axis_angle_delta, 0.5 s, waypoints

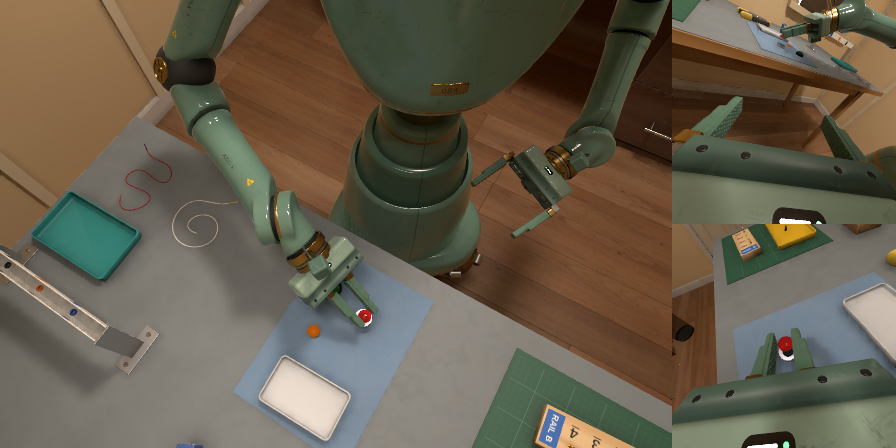R 458 -155 43, 59 58 -56, 70 -72 -1, 21. L 257 111 -6, 48 -85 -20, -84 -51 19, 110. Camera 642 -173 795, -42 -2 -91, 4 100 -5

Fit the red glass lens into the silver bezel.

right position: -0.3 -0.2 -1.8; gripper: 1.7
left position: 0.0 0.0 0.0
